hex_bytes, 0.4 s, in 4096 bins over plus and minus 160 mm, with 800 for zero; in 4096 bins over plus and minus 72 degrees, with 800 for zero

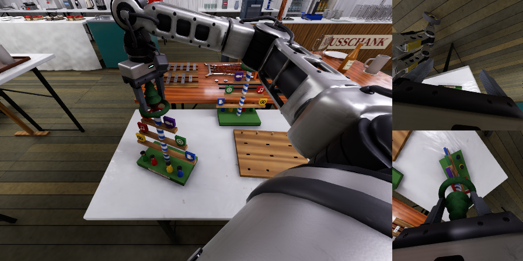R -130 247 375, -1 100 0, -56 0 -83, 62. L -441 338 -92, 15 97 21, -80 0 60, 110. Base. Head -38 45. Camera 592, 0 71 71, 100 0 0

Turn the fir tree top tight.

8008008008008027A0A2E800800800800800800000800800800800800
